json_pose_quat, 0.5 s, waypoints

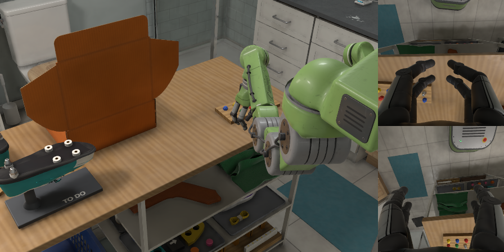R 411 -341 116, 0 0 -100, 0 100 0, 126, tips 18 -74 147, 18 74 147, -18 74 147, -18 -74 147. L 581 -57 102, 3 0 -100, -5 100 -1, 23, tips 18 20 147, 18 -20 147, -18 -20 146, -18 20 146. Base. Camera -371 751 982, 69 -42 -59, -51 -86 1
{"right": {"position": [0.411, -0.341, 0.116], "rotation": [0.002, 0.000, 1.000, -0.002], "gripper": 0.126, "thumb": [0.018, -0.074, 0.147], "index": [0.018, 0.074, 0.147], "middle": [-0.018, 0.074, 0.147], "ring": [-0.018, -0.074, 0.147]}, "left": {"position": [0.581, -0.057, 0.102], "rotation": [0.014, -0.027, 1.000, -0.002], "gripper": 0.023, "thumb": [0.018, 0.020, 0.147], "index": [0.018, -0.020, 0.147], "middle": [-0.018, -0.020, 0.146], "ring": [-0.018, 0.020, 0.146]}, "base": [0.000, 0.000, 0.000]}

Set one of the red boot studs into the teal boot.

{"right": {"position": [0.417, -0.344, 0.112], "rotation": [-0.002, 0.000, 1.000, 0.000]}, "left": {"position": [0.587, -0.060, 0.099], "rotation": [0.011, -0.027, 1.000, 0.000], "middle": [-0.018, -0.020, 0.147], "ring": [-0.018, 0.020, 0.147]}, "base": [0.097, -0.068, -0.019]}
